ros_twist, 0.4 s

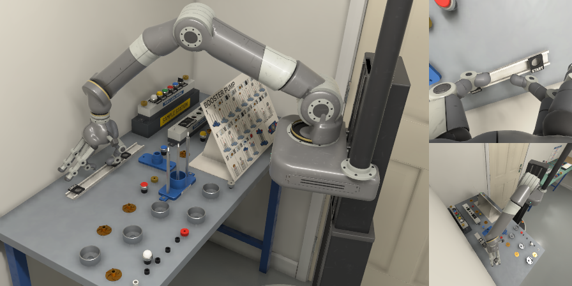R 716 -17 927, 3 3 -100, 69 72 5, 35, tips 0 -30 158, 30 125 157, 0 28 160, -30 122 159. Base. Camera 139 1292 1903, 13 -84 -53, -98 -19 6

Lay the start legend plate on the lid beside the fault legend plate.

twist: {linear: {x: 0.115, y: 0.145, z: -0.044}, angular: {x: 0.00, y: 0.00, z: 0.85}}
gripper: {position: 0.035}
thumb: {thumb_x: 0.000, thumb_y: 0.000, thumb_z: 0.000}
index: {index_x: 0.000, index_y: 0.000, index_z: 0.000}
middle: {middle_x: 0.000, middle_y: 0.000, middle_z: 0.000}
ring: {ring_x: 0.000, ring_y: 0.000, ring_z: 0.000}
cmd_vel: {linear: {x: 0.000, y: 0.000}, angular: {z: 0.000}}
